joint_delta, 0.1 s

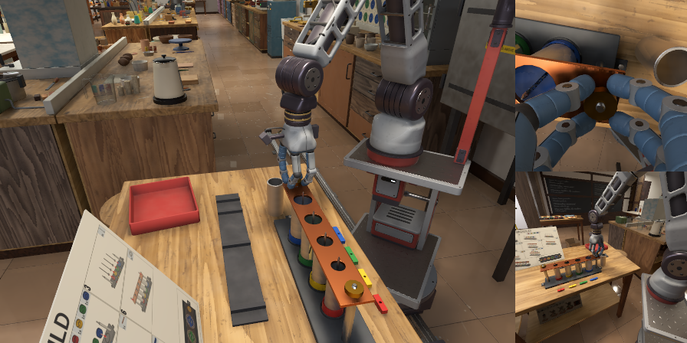R joints 16 18 120 0 42 108, 698 -125 147, 0 0 -100, -56 -83 0, 9, tips 18 -12 147, 18 13 147, -18 14 146, -18 -13 147. Torso joints 445. Base. Camera 1343 219 572, -71 -51 -48, -57 82 -2

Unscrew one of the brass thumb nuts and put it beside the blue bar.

R500500500499500426491t500505500i500494500m500496500r500505500 B500500500
